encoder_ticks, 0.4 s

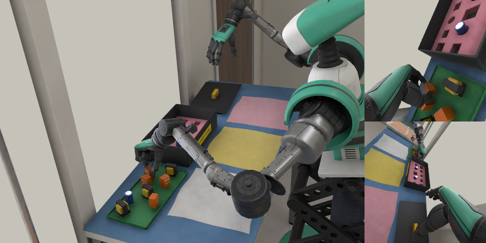R joints 71 54 -20 93 95 -103 -34, 517 -296 222, 0 0 -100, 41 91 0, 96, tips 15 -12 123, 21 106 124, 4 106 125, -13 107 122, -28 104 102. L joints 58 61 -42 106 55 -66 3, 595 289 46, 13 23 -96, -88 47 -1, 12, tips 15 -28 124, 15 -66 125, 6 -44 66, -9 -40 58, -21 -40 53. Torso joints 166. Base. Camera -8 1250 849, 38 -78 -49, -92 -39 -8
2861,2665,1822,3104,3132,874,1661,96,15,-12,123,21,106,124,4,106,125,-13,107,122,-28,104,102,2708,2741,1573,3257,2670,1300,2084,12,15,-28,124,15,-66,125,6,-44,66,-9,-40,58,-21,-40,53,166,0,0,2048

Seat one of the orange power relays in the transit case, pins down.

2860,2665,1821,3104,3132,874,1661,96,15,-12,123,21,106,124,4,106,125,-13,107,122,-28,104,102,2764,2731,1595,3263,2711,1230,2065,0,16,-42,120,17,-53,122,6,-45,63,-10,-42,57,-21,-41,52,166,0,0,2048
